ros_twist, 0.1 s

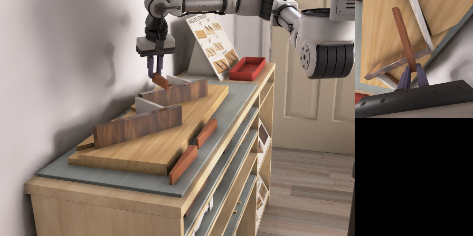R 758 -160 157, 16 -19 -97, 75 67 0, 16. Base. Camera 227 1092 477, 33 -89 -33, -94 -33 -3

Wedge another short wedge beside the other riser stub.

twist: {linear: {x: 0.198, y: 0.100, z: 0.000}, angular: {x: -0.01, y: 0.00, z: 0.73}}
gripper: {position: 0.000}
cmd_vel: {linear: {x: 0.000, y: 0.000}, angular: {z: 0.00}}
